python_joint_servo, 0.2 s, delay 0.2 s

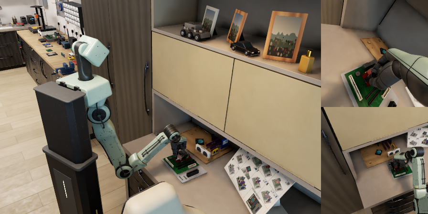R joints 41 9 123 26 -102 -33, 489 -221 89, 0 0 -100, 100 7 0, 7, tips 16 37 149, 24 72 150, 8 54 84, -13 51 75. Torso joints 552. Base. Camera -702 -895 1148, 73 49 -47, 56 -83 1
arm.servo_j([0.715, 0.156, 2.143, 0.451, -1.789, -0.571])
arm.gripper.move(0.007)
arm.move_thumb(0.016, 0.037, 0.149)
arm.move_index(0.024, 0.072, 0.150)
arm.move_middle(0.008, 0.054, 0.084)
arm.move_ring(-0.013, 0.051, 0.075)
torso.move(0.552)
base.move(0.000, 0.000, 0.000)

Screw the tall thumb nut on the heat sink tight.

arm.servo_j([0.714, 0.156, 2.145, 0.449, -1.790, -0.570])
arm.gripper.move(0.014)
arm.move_thumb(0.019, 0.032, 0.148)
arm.move_index(0.022, 0.077, 0.149)
arm.move_middle(0.008, 0.054, 0.083)
